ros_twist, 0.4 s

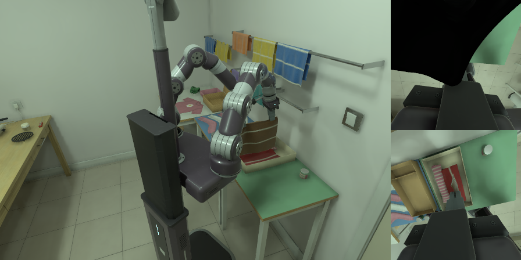R 570 -84 311, 19 -10 -98, -50 -86 -1, 2. L 417 0 299, 16 -11 -98, -49 -87 1, 7. Base. Camera -489 -674 927, 55 66 -50, 74 -67 -6

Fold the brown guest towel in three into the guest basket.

right_twist: {linear: {x: -0.001, y: 0.003, z: 0.001}, angular: {x: 0.00, y: 0.00, z: 0.00}}
right_gripper: {position: 0.003}
left_twist: {linear: {x: -0.001, y: 0.003, z: 0.001}, angular: {x: 0.00, y: 0.00, z: 0.00}}
left_gripper: {position: 0.005}
cmd_vel: {linear: {x: 0.071, y: 0.013}, angular: {z: 0.221}}
